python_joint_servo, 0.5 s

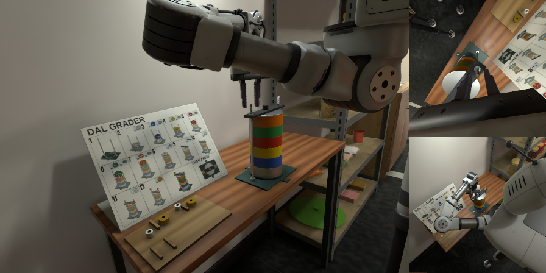R joints -54 106 67 135 -118 -94 -38, 528 -98 277, 0 0 -100, 74 67 0, 28. Torso joints 626. Base. Camera 175 540 407, 63 -72 -30, -77 -63 -9
arm.servo_j([-0.939, 1.857, 1.171, 2.357, -2.051, -1.638, -0.655])
arm.gripper.move(0.028)
torso.move(0.626)
base.move(0.000, 0.000, 0.000)

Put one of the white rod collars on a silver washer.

arm.servo_j([-0.977, 1.788, 1.201, 2.243, -1.968, -1.713, -0.375])
torso.move(0.625)
